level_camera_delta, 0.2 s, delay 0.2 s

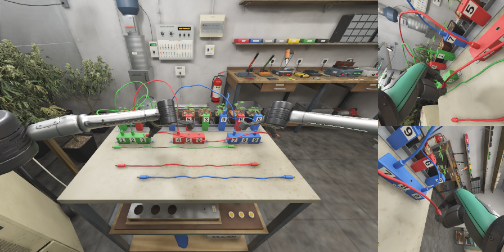R 363 341 424, 51 86 4, 18 -15 97, 2, tips 15 34 124, 16 58 125, 7 45 63, -10 43 56, -22 42 51. L -167 341 425, -51 86 2, 18 13 -98, 1, tips 15 -35 125, 17 -58 126, 6 -45 62, -10 -43 56, -22 -42 51. Base. Head 0 28. Camera 451, 0 58 81, 100 0 0

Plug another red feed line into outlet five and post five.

R474466504524524534498t501512496i502487495m500500500r500500500l501499501 L531461529519479464499t502485496i501514495m500500500r500500500l501501500 B500500500
